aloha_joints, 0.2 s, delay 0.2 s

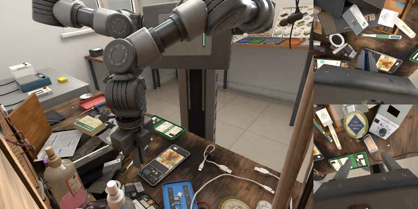R joints 109 19 -107 136 -70 5 49, 371 -140 92, 0 0 -100, -41 -91 0, 88. L joints 103 -12 -126 63 -60 28 -118, 588 -20 46, 1 0 -100, -96 29 -1, 8. Torso joints 617. Base. Camera 912 215 425, -80 -39 -47, -38 92 -11
[1.803, -0.215, -2.196, 1.091, -1.044, 0.496, -2.061, 0.08, 1.903, 0.337, -1.867, 2.367, -1.220, 0.091, 0.848, 0.80, 0.617, 0.000, 0.000, 0.000]

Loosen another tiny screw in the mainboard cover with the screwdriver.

[1.816, -0.224, -2.244, 1.104, -0.987, 0.523, -2.343, 0.00, 1.903, 0.337, -1.867, 2.367, -1.220, 0.092, 0.848, 0.80, 0.617, 0.000, 0.000, 0.000]
